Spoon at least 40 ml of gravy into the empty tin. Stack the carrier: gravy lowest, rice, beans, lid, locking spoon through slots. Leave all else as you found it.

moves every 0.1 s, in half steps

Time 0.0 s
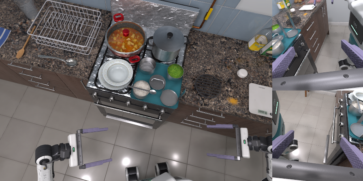C568 R596729271419557513517501599128e675742214 L474716267589543517517505402128e402746210

hold
R500496500 L500498500
R500490500e500490500 L500490500e500490500
R500480500e501476497 L500478500e499476498
R500468500e500466496 L500468500e499466498
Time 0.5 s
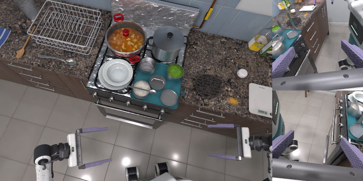C568 R596725271419557513517501599128e675740214 L474713267589543517517505402128e402744210

R500460500e500460500 L500460500e500460500
R500452500e500458506 L500452500e502456506
R500446500e500456511 L500446500e502454510
R500450500e500456506 L500448500e502454506
R500456500e500456500 L500456500e500456500
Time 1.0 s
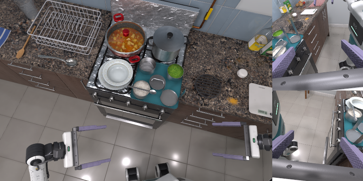C568 R596712271419557513517501599128e675728215 L474699267589543517517505402128e403732212

R500456500e500456500 L500456500e500456500
R500454500e500456500 L500456500e500456500
R500456500e500456500 L500458500e499456498
R500458500e499456498 L500458500e499456498
R500458500e499456498 L500456500e500456500
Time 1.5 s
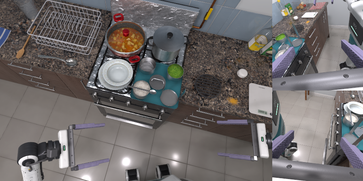C568 R596699271419557513517501599128e675716215 L474687267589543517517505402128e403720212

R500458500e500456500 L500456500e500458500
R500458500e500458500 L500458500e499458498
R500458500e499458498 L500460500e499458498
R500458500e500458500 L500458500e500458500
R500460500e501458497 L500460500e499460498
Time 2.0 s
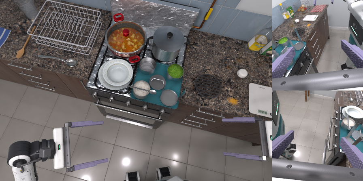C568 R596688271419557513517501599128e675704215 L474676267589543517517505402128e403708212

R500460500e501458497 L500460500e499458498
R500458500e499456498 L500458500e499458498
R500458500e499456498 L500458500e499458498
R500464500e502458493 L500464500e498460494
R500474500e501462487 L500474500e498464488
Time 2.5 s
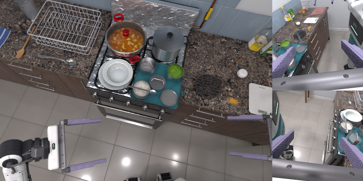C568 R596677271419557513517501599128e675693215 L474665267589543517517505402128e403697211

R500484500e501476491 L500484500e497478493
hold
hold
hold
hold
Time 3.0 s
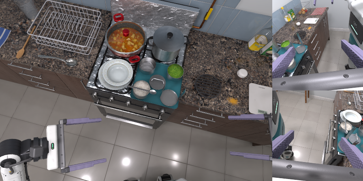C568 R596676271419557513517501599128e675690213 L474664267589543517517505402128e402694210

R494500507500504500500 L493504505500494500500
R487504516500508500500 L483510513498486501500
R479508525500512500500 L472516521498476501500
R475508531501516502500 L462520529498468501500
R469510537503520501500 L457524533496464501500
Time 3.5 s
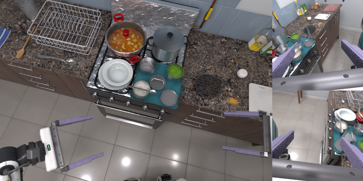C568 R591678277421557522527501596128e675689214 L467668272583544534536504407128e401693200

R467512542503522501500 L455526534496464501500
R464514546501524502500 L455526534496464501500
R462514548501524502500 L453526535496462501500
R462514548502524499500 L453528535496462501500
R464514546502524499500 L452526533496462500500e509482450
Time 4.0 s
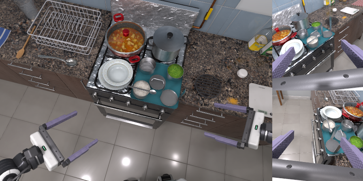C568 R581682289428556539548500588128e674690221 L454675281566546559566501425128e402687181

R464514546501526502500 L451526533496462500500e510484458
R464514547501526502500 L452526531496462501500
R464514547503524501500 L452528531496464501500
R464516547503524501500 L450526531496464501500
R464514546501526502500 L450526531496462501500
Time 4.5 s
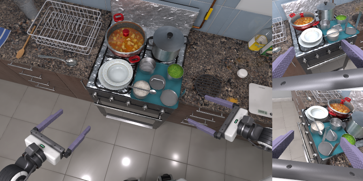C568 R571686302438555556567499574128e670690236 L440683290542549576588499452128e404682172

R464514546501526502500 L451526529496462501500
R466514547501524502500 L450526527496462501500
R466514547503524501500 L450526527496462501500
R466514547503526501500 L450526527496462501500
R465514545501526502500 L448526528496464501500
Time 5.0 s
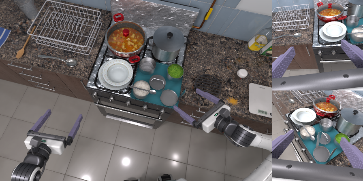C568 R561690315452554570582500557128e660689254 L427690297512553584599499486128e407675169

R467514544500524500500 L448526526496464501500e500480517
R469514542502522499500 L450528525498462501500e498484522
R471512536503520501500 L451528524498462501500e495490532
R475510531501518502500 L455524521496466501500e491500538
R481508524501514502500 L463518516496474501500e493500533
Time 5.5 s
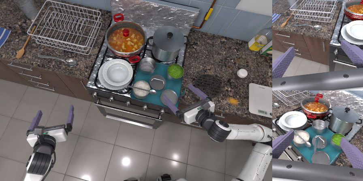C568 R553693325466553578592500540128e646687269 L414697304484556582598500519128e405672176

R485506518502510499500 L474512512500482500500e495502521
L487504505500490500500
R498500501
hold
hold
hold
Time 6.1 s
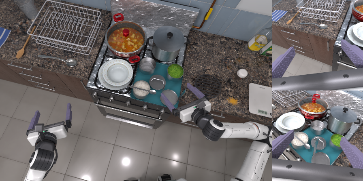C568 R551694326469553579593500537128e642687271 L411698305479556580597500525128e405672179

Re509476490
Re516454481
R500498500e516450479
Re514454480
Re511454479
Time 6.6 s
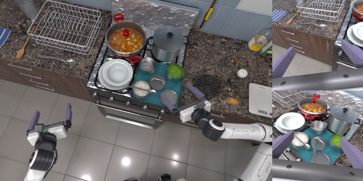C568 R551694326469553579593499537128e645677267 L411698305479556580597500525128e405672179

Re509454478
Re506454476
R500500500498500501500e504462482
Re503480490
hold
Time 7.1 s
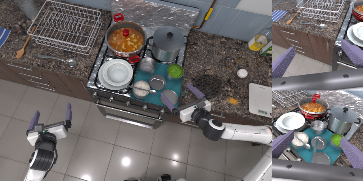C568 R551694326469553579593500537128e646667262 L411698305479556580597500525128e405672179

R500500500
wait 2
B500500502
B500500509
B500500520
B500500532
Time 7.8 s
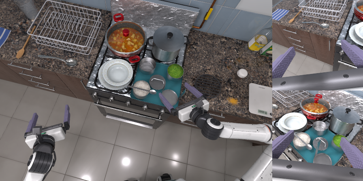C568 R548694327466553578592500540128e644667265 L408698301477556580596500528128e405672176

R497500499 B500500542
L497500499 B500500551
R498500501 B500500559
L499500496 B500500566
R497500499 L499500496500498500500 B500500571
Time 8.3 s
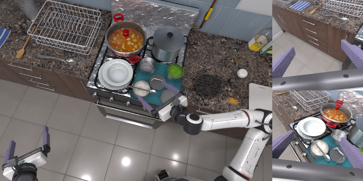C568 R519694326452553569582500557128e626667285 L388698272461556573588500547128e411672148

B500500575
B500500577
R500498500 B500500578
B500500577
B500500574
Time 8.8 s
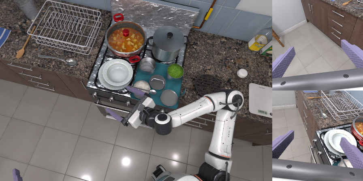C568 R480694313434553552562500579128e594667306 L370698224441556559571500571128e428672113

B500500569
B500500563
B500500555
L501500502500500500500 B500500547
R503500501 B500500537
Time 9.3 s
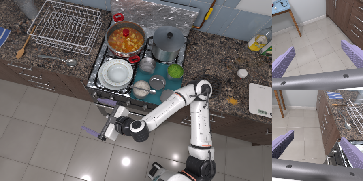C568 R453694297423553536542500591128e566667315 L366698185430556544553500585128e448672089

B500500527
L501500502 B500500516
R501500504 L500500504 B501500506
B507500500
R501502502 B516500499
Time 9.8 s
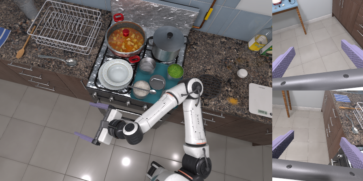C568 R447694293421553532537500593128e559667317 L366698176427556540548500588128e452672085

B527500500
R496504501500500500500 B537500500
R496502501 B546500500
B553500500
B559500501
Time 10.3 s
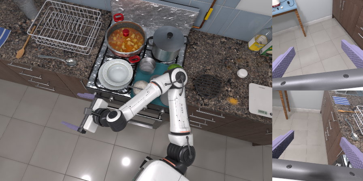C568 R430694305421553532537500593128e542667330 L349698189427556540548500588128e435672098

B563500501
B566500500
B567500500
B567500500
B565500500
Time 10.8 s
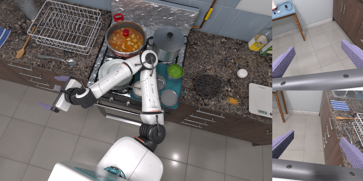C568 R401694327421553532537500593128e513667352 L320698211427556540548500588128e406672119

B561500500
B555500501
B548500501
B540500500
B531500500
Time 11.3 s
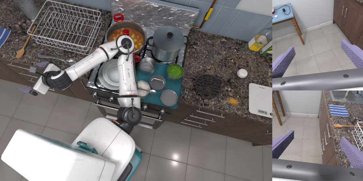C568 R377694344421553531537500593128e489667369 L296698228427556540548500588128e383672137

B522500500
B511500500
B503500498
B500500493
B501500486
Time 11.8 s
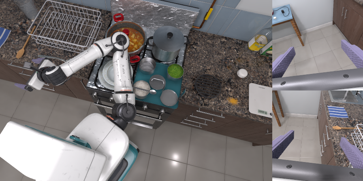C568 R373694348421553532538500593128e486667373 L292698232427556540548500588128e377672141

B503500478
L499502503 B505500470
R501500502 B505500463
L501500502500502500500 B506500457
R503500501 B506500451
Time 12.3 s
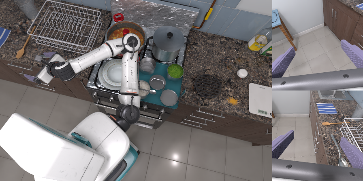C568 R385694360426553542549500587128e499667371 L290698255433556549559500581128e364672154

B507500444
L501500502 B508499438
B509499434
B509499430
L501500502 B509500426
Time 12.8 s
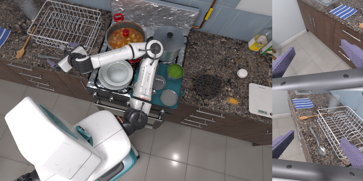C568 R412694379438553558568500573128e526667362 L295698300447556564577500564128e342672184

R502500499 B509500423
B510499420
B510499418
B510499418
B510499418
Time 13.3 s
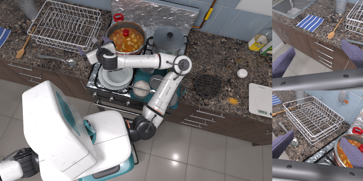C568 R452694393458553574587500549128e555667342 L316698353469556577593500538128e325673228

B510499418
B510499418
B510500420
B510500423
B509499427
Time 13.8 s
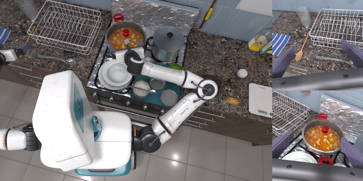C568 R494694393483553583598500520128e576667314 L352698397493556583600500508128e323673275

B509499430
B508500434
B507500440
L497500499 B507499446
B506499451
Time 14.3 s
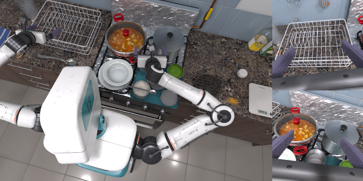C568 R526694385503553585600500496128e587667288 L389698422514556582599500484128e332673311

R501500502 B505500457
B504500464
B504500472
R498500501 L498500501 B503500479
B502500486
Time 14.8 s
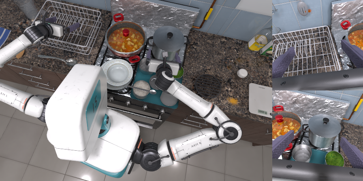C568 R541694378514553584599500483128e589667273 L411698432524556579596500471128e340673329

R496500501 L496498500
hold
hold
hold
R502500499
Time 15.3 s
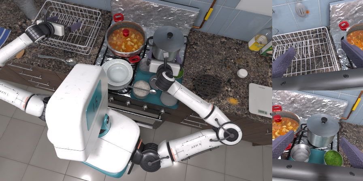C568 R542694377515553584598500482128e589667273 L412698433525556579595500470128e340672329

hold
hold
R493504509500498500462 L494508496498506501500
R484508521500496500500 L486520492499514503500
R476514528500492500500 L475532486499522503500
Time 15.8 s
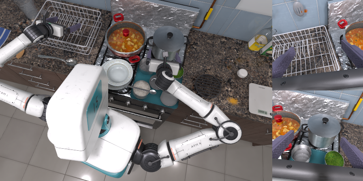C568 R541695379514553584599500484127e589667275 L411700432528556578594501465128e339672326

R472516534498490501500 L467542480497530503500
R469518542498490501500 L461546476495534504500
R462522548499488498500 L459550477495534504500
R458524552499486498500e482504543 L459552477495534504500
R458524552500486500500e479502542 L461552474496536506500
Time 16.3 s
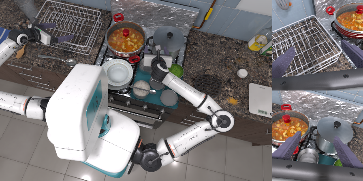C568 R531700391505554584600499495090e585669285 L400713426548560564579501439128e336674315

R458524552500486500500 L462552472496538506500
R458524552498486501500 L462552472495538504500
R458524554498486501500 L460552472495536504500
R458524552500486500500 L458552473498536505500
R458524552500486500500 L460550472498536505500
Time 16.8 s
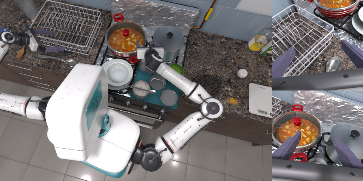C568 R519707406494555583600499508090e578672298 L389727418565564542554501416128e334682316

R458524552500486500500 L461550474497536503460
R458524552500486500500e468510540 L464550479496536501460
R459524551498486501500 L468550482498534501460
R459522551498486501500 L472548487499532498500
R459524551500486500500 L476546492500530496460
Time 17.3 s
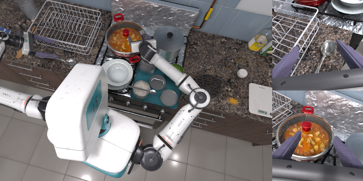C568 R508714420483557580598500521090e569676309 L380740413575564518524500403094e336688326

R459522551500488500500 L482544496500530494466
R461522549500488500500 L484542497501528491500
R465518543500488500500 L487542499501526491500
R470516535500490500500 L485538499502526493500
R476512528500492500500 L489530498500522494500
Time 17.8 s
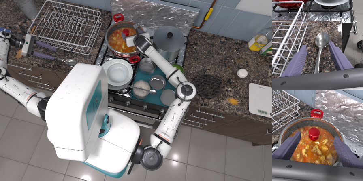C568 R498719432474557578595500532090e558681318 L375751412582557497497500400060e345697344

R482510521500494500500 L491522499500514496500
R492504512 L496512500
L497504499500502500500
hold
hold
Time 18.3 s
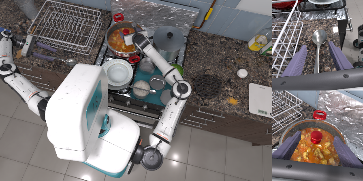C568 R495721435472557577594500534090e555683320 L374754411583556492490500400060e350701351

hold
hold
R498510507500500500490 L503512501500500500480
R494524519 L505526502
R488544530 L510536503
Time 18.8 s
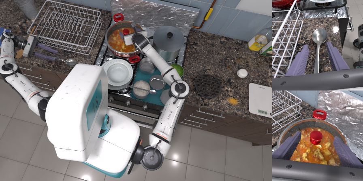C568 R494724438472557577594500535082e553685321 L375758412583555492490500400040e350702352

R485552540 L511540502501500502500
R485550540 L517540500
R486540537 L519536499
R488526532 L521528499
R492516524 L520516497
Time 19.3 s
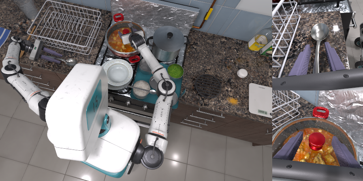C568 R490735448472558577594500535080e540693326 L380767412582556492490500401040e351704352

R496508512 L510506498
L502502499500500500500
R500500500
R500500500500500500460 L500500500500500500460
R500500500500500500460
R500500500500500500460
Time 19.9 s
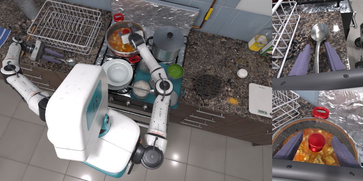C568 R490736449472557577594500535080e538694327 L381767412582556492490500400040e350704351

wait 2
R500500500500500500460
R502500499500500500460
R502500499500500500490
R502500499500500500490
R502500499500500500490
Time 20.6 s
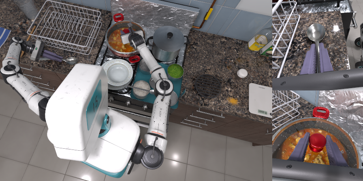C568 R490736448472557577594500535044e538694327 L381767412582556492490500400010e350704351

hold
hold
hold
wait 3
R500488500 L501482502
R496474500 L501460502
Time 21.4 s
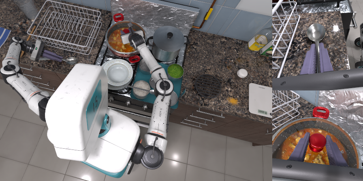C568 R490736448472558577594500535043e538694327 L381766412582556492490500401010e350704351

R489454498 L502432499501498502500
R481442494 L503414497499494503500
R485430488 L505402496500486504500
R497424486 L507398497500482506500
R516424475 L516396498501478508500
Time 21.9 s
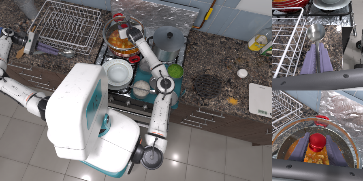C568 R488721447472558576594500535043e538686327 L382744412580560499499500400009e341693339

R530430461 L527400498499474509500e472476442
R546436451e573456466 L547420500497470510500e482486451
R556442445 L567442503496468512500
R565450444503502501500 L585468505493466511500
R572462446501504502500 L596486505493464511500
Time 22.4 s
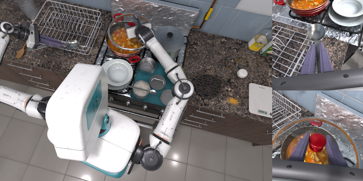C568 R500705434472557577594500534043e557676317 L396725413569569519528499404009e336688327

R579472449500506500500 L600496505493466511500
R585480453500508500500 L600498505491466510500
R589490458500510500500 L600500505491466510500
R592496461500510500500 L599500504492464512500
R595498463500510500500e550500445 L599500504493464511500
